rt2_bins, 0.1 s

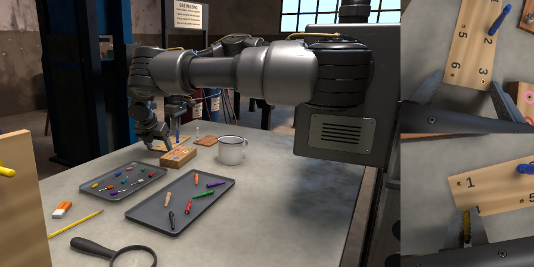R 663 -264 23, 0 0 -100, -2 100 0, 11. L 631 -83 16, 2 -53 -85, -100 -4 0, 75. Base. Camera 55 825 397, 40 -87 -29, -91 -42 0

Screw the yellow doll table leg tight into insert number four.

0 128 128 128 127 129 85 236 128 128 128 128 128 128 94 128 128 128
